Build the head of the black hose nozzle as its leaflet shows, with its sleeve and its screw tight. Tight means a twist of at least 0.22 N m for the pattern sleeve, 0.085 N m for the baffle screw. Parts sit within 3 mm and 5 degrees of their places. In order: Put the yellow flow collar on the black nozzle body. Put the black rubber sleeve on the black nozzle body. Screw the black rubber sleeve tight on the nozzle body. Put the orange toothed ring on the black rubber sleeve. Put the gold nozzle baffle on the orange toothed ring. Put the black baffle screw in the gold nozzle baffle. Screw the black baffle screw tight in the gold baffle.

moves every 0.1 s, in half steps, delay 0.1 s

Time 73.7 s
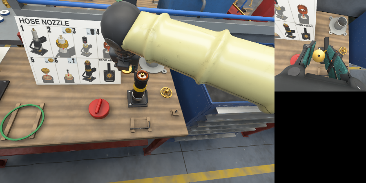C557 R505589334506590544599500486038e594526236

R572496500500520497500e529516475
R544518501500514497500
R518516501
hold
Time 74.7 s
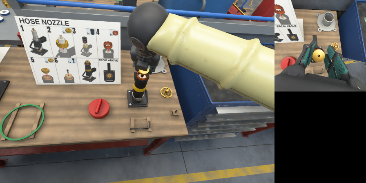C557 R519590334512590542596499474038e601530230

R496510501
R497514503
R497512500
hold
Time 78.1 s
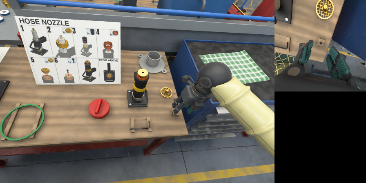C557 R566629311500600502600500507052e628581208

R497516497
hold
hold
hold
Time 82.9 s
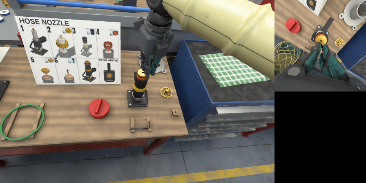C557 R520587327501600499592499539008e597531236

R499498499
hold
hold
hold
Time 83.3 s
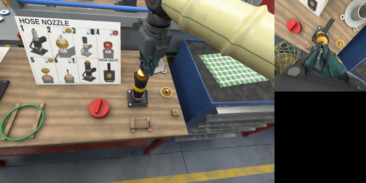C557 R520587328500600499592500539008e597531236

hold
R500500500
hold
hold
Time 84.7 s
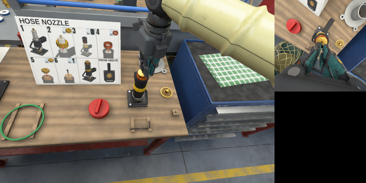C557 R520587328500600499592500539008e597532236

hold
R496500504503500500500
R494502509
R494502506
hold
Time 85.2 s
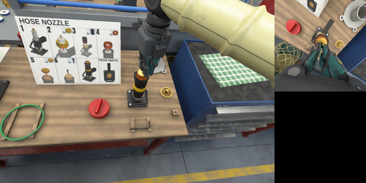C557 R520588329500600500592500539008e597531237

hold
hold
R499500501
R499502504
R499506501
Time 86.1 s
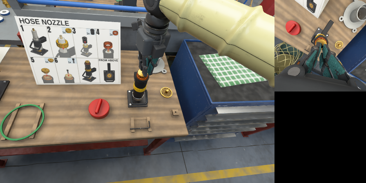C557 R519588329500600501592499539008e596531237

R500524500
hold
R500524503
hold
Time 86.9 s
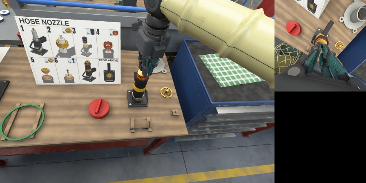C557 R519589329499600501592500539008e597533237

R503496497
hold
hold
hold
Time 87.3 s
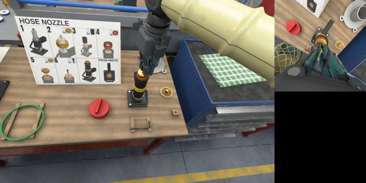C557 R520588329499600500592500539008e597532237

hold
hold
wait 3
R497502500499500499500
R497504500
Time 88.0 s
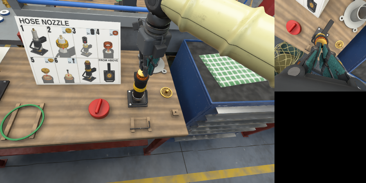C557 R520588329500600500592500539008e597532237

R497504500
R500504500
R501504499
hold
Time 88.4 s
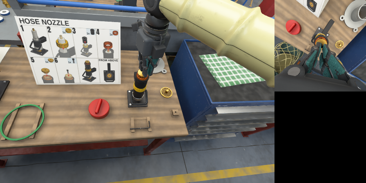C557 R520589329500600499592500539008e596532238

R499500499
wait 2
R497502500
R497504500
R499506499
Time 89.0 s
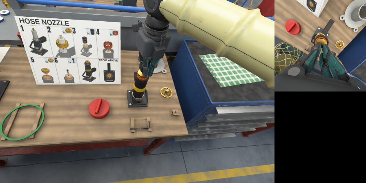C557 R520590329500600499592500539008e596532238

R499506499
R499504499
R499504499
hold
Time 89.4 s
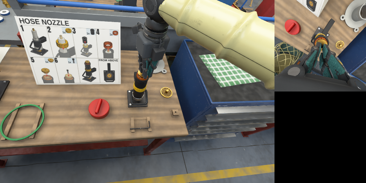C557 R520591329500600499592500539008e597533238

hold
hold
R499506499
R499510499
hold
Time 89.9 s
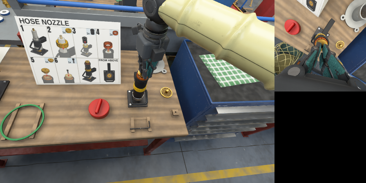C557 R520592329500600499592500539008e597533238

R499504499
hold
hold
R494504497500542500500e496494501
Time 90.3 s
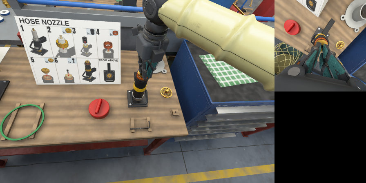C557 R520592329500600500592500539008e597533238

R489504497500584500500
R487504499500600500500
R487504502501604501500e484476499
R489504503501606501500e483476500
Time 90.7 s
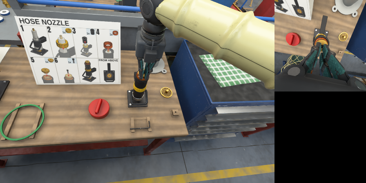C557 R518592329500600500600500491008e595529237

R489504506501606501500e479470499
R492504509500604500500e476466499
R493504510501606501500e473466499
R496504510501606501500e473464496
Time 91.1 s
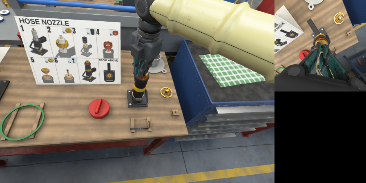C557 R515593330500600500563500423008e590523237

R499502510501608501500e470464496
R500502511500610500500e467462496
R504502510501612499500e466460495
R507502510501612499500e466458492
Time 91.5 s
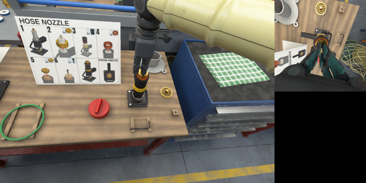C557 R515593333500600500488500401008e583515237

R509502508503610500500e462456491
R511502505501610499500e459456488
R514502503500612500500e457456487
R516502501500612500500e455454487
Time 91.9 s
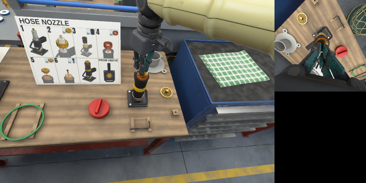C557 R516593335500600500419500442008e576506235

R516502498501610499500e450452485
R514502494500610497500e446450484
R514502491500610497500e440450484
R513502490499610499500e433450483
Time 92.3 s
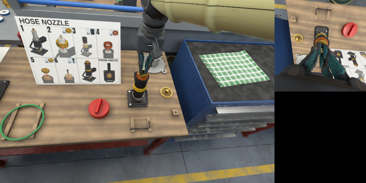C557 R519593336499600500402499522008e566496232

R513502487500610500500e428452483
R510500484499610499500e422452483
R507500484499610499500e416456486
R505500483499610499500e409458487
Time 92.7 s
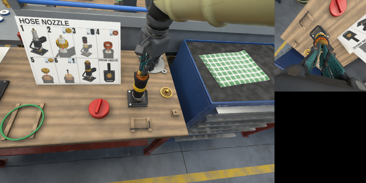C557 R521593334499600501450499587008e552486228

R501500482500610497500e405462489
R498500482499610499500
R497500483499610499500
R494500486499610499500e391480498
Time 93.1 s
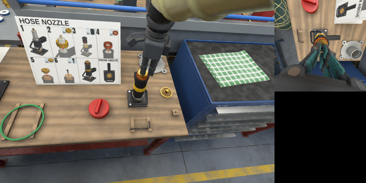C557 R521593331499600501531500595008e532478225

R491500486499610499500e392488499
R491500489500610500500e387494502
R489500492500610500500e384500505
R491500494500586497500e410504507
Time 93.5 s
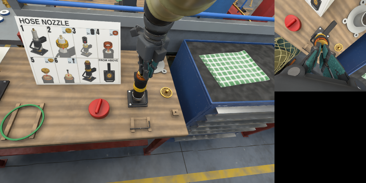C557 R520593329499600500591501542008e509475225

R496500496500542497500e455504504
hold
hold
hold
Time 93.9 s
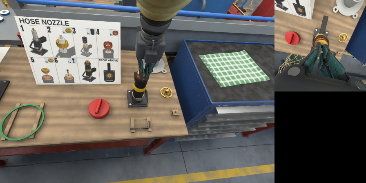C557 R518593329500600501600500504008e498475225

R503498497499500499515
R503498497497500500509
R500500497
R500500500500500500500
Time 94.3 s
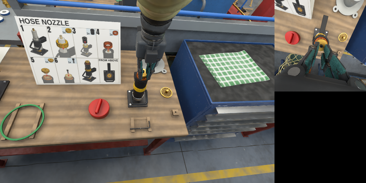C557 R519593329500600500600500504021e498475225

R501500501500476500500
R507498501500434500500
R511500503499406499500e592496494
R513500504499398499500e603502497
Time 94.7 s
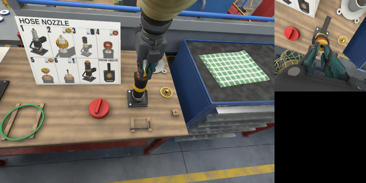C557 R519593329500600500596500526017e504475225

R509500508499396501500e603508500
R504498510499398501500e600514502
R504498510499398499500e599520504
R503500511499396499500e593526507
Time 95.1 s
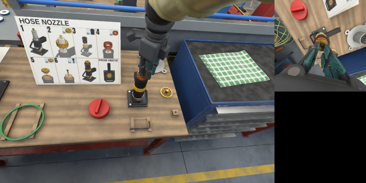C557 R521593331500600500550500587017e526476225

R502500513499396499500e591532510
R499500513497398500500
R495500511499398501500
R493500510500398500500e575540514
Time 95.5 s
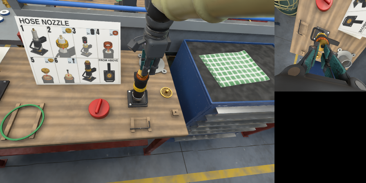C557 R522593333501600500474501597017e545483227

R492500509499398499500e572544514
R490500507499396499500e567546517
R487500504497396500500e560546516
R486500503497398500500e554544516
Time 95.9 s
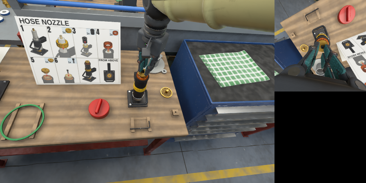C557 R520593335501600500413501550017e561492230

R486500500499398499500e550544515
R486500497500396500500e545542513
R487502496497396500500e543542513
R489500495499398499500e540542513
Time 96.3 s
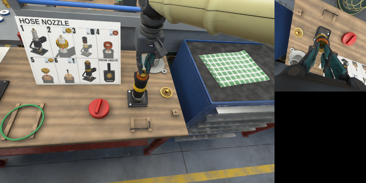C557 R518593335501600500403501474017e572502233

R489500492500398500500e538542509
R490500490497396500500e537540508
R493498487499396499500e534540508
R494500489499396499500e534538505
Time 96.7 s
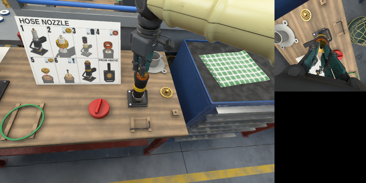C557 R516593334500600500450500413017e580511236

R498500487499396499500e533538504
R501500487497398500500e530538504
R501500487497398500500e530538504
R504500490499396499500e528536502
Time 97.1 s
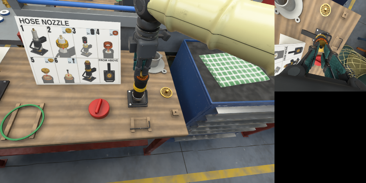C557 R515593331501600500526500403017e587519237

R505500489499396499500e526534502
R507500490499398499500e524534501
R508498494497396500500e521532501
R511500497497396500500e520532502
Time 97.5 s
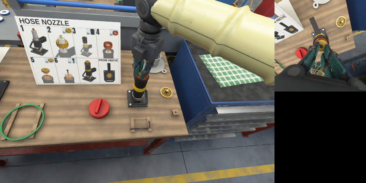C557 R517593329501600500587499450017e593527237

R508500500499420499500
R503500500500462500500
hold
hold
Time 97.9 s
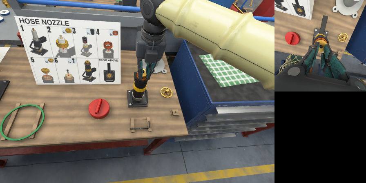C557 R519593329500600500600500504017e596531238

R499498499
R499498499500500500483
hold
hold
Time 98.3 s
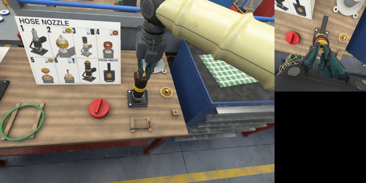C557 R518593329500600500600500504008e596531238

hold
R497500500500524500500
R492500500501566499500
R489500503503594500500e483474497
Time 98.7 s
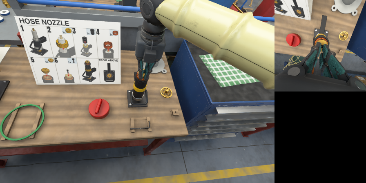C557 R518593329500600500600500490008e595531238

R489500503501604501500e482474499
R490500507501604501500e479470499
R492500509501604501500e476466499
R494500509503604500500e474466498
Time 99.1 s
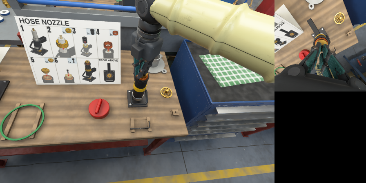C557 R516593330500600500564500423008e591524237

R497500511501608499500e472464498
R500500511501610501500
R503500511503610500500
R504500510501610499500e465458494
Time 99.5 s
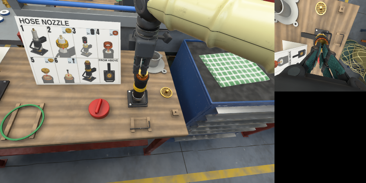C557 R515593333499600500488500401008e585517237

R507500510501610499500e465460494
R510500507501610499500e463458489
R513500504501610499500e460456489
R514500503501608499500e457454487
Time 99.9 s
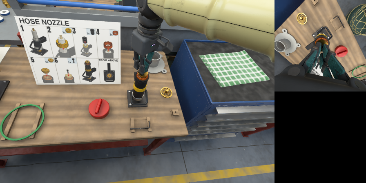C557 R516593335500600500419500442008e578508235

R514500500501608499500e455452487
R514500497501608499500e450452485
R514500494500608500500e445452483
R514500491499610499500e439450483
